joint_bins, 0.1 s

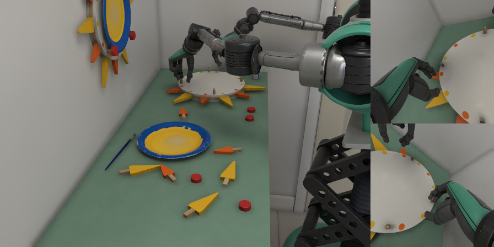R joints 63 61 -46 94 65 -65 13, 606 -322 78, 0 -1 -100, 98 22 -1, 33, tips 15 23 124, 24 71 126, 6 71 125, -10 41 66, -22 39 60. L joints 98 -3 -90 46 68 -55 35, 685 -101 78, 0 0 -100, -94 35 0, 33, tips 15 -23 125, 24 -71 126, 6 -71 126, -10 -40 66, -21 -39 60. Torso joints 191. Base. Camera 18 1131 603, 42 -78 -46, -89 -46 -3

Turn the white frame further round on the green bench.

134 118 127 110 137 127 103 85 128 128 128 128 128 128 128 128 128 128 128 128 128 128 128 131 135 124 155 117 114 163 87 128 128 128 128 128 128 128 128 128 128 128 128 128 128 128 129 128 128 128
